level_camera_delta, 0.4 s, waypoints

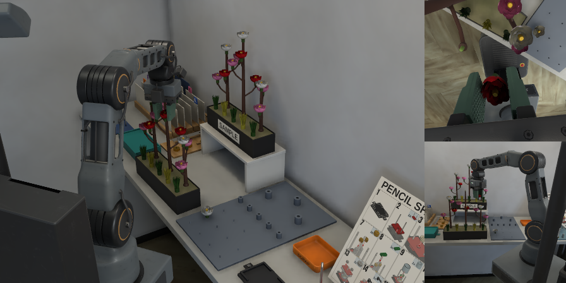R -163 699 1454, 1 100 0, 95 -1 -33, 29. Camera 1816, -2 48 88, 100 3 0

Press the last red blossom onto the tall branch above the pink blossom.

R487486547500500500497
